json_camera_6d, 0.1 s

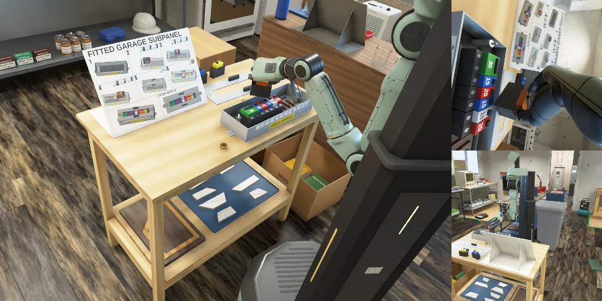R 137 -266 1311, 3 -4 100, -99 -17 3, 23, tips 20 27 148, 20 84 150, 8 54 76, -13 52 67. Base. Camera 797, 10 -76 -64
{"arm": {"position": [0.137, -0.266, 1.311], "rotation": [-0.164, 0.985, 0.048, -0.986, -0.165, 0.026], "gripper": 0.023, "thumb": [0.020, 0.027, 0.148], "index": [0.020, 0.084, 0.150], "middle": [0.008, 0.054, 0.076], "ring": [-0.013, 0.052, 0.067]}, "base": [0.000, 0.000, 0.000]}

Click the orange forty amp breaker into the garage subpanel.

{"arm": {"position": [0.171, -0.274, 1.325], "rotation": [-0.302, 0.951, 0.072, -0.924, -0.310, 0.224], "gripper": 0.008, "thumb": [0.021, 0.049, 0.143], "index": [0.023, 0.062, 0.144], "middle": [0.008, 0.053, 0.077], "ring": [-0.013, 0.052, 0.068]}, "base": [0.000, 0.000, 0.000]}
